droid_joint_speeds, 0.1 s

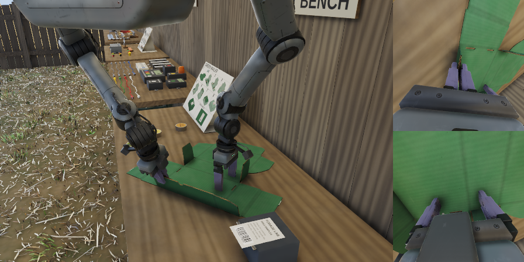R joints 55 5 -125 55 -41 -10 60, 395 -80 15, 0 0 -100, 100 -6 0, 94. L joints 41 26 -123 97 -1 -65 27, 247 86 60, 40 -3 -91, 91 -6 40, 10. Torso joints 679. Base. Camera -461 -436 611, 80 44 -40, 48 -88 -2

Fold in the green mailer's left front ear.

[0.00, 0.00, 0.00, 0.00, 0.00, 0.00, 0.00, 0.00, -0.03, 0.00, 0.07, -0.01, -0.06, -0.01, 0.01, 0.77, 0.000, 0.000, 0.000, 0.00]
